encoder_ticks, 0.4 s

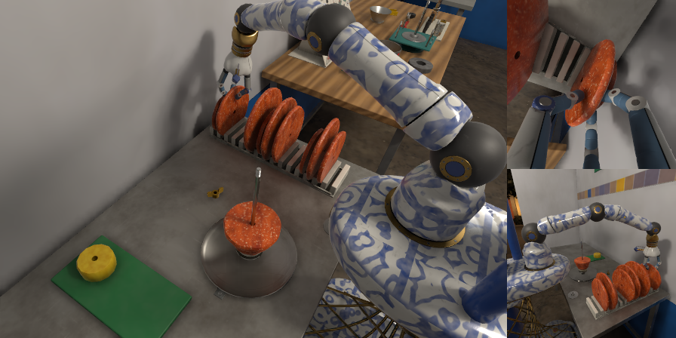R joints 13 67 -20 47 26 60 -31, 695 -225 171, 17 1 -99, 99 -1 17, 26, tips 0 -21 147, 18 11 147, -18 10 147. Torso joints 591. Base. Camera 173 558 767, 33 -62 -71, -85 -53 7
2198,2814,1819,2587,2345,2725,1696,26,0,-21,147,18,11,147,-18,10,147,591,0,0,2048

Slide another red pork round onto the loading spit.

2194,2817,1814,2582,2342,2730,1706,15,0,-16,147,14,8,147,-13,7,147,591,0,0,2048
